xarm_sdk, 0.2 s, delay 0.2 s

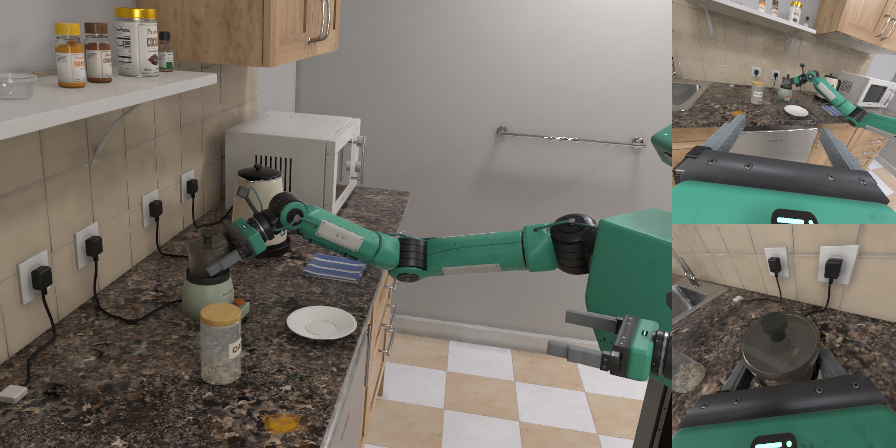R 821 -623 119, 88 -11 -47, -12 -99 0, 79. L 525 59 202, 43 -90 -7, -90 -43 1, 110. Camera 1306 570 649, -53 -78 -32, -83 55 5
right.set_servo_cartesian([821.0, -622.6, 119.1, 179.5, -62.2, -6.5])
right.set_gripper_position(612)
left.set_servo_cartesian([524.5, 58.7, 201.5, 175.8, -85.8, -60.2])
left.set_gripper_position(850)

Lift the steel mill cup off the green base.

right.set_servo_cartesian([819.0, -621.5, 143.9, 179.5, -62.2, -6.5])
right.set_gripper_position(535)
left.set_servo_cartesian([526.9, 27.3, 207.3, 177.4, -84.2, -62.4])
left.set_gripper_position(780)
